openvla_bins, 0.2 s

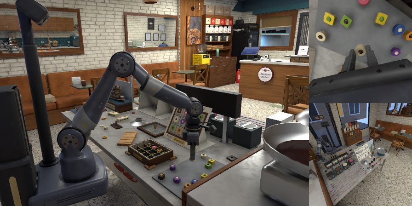R 171 232 972, 3 96 26, -16 26 -95, 27. Base. Camera 561, -3 -96 -26

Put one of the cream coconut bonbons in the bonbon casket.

101 114 148 128 135 130 61 128 128 128
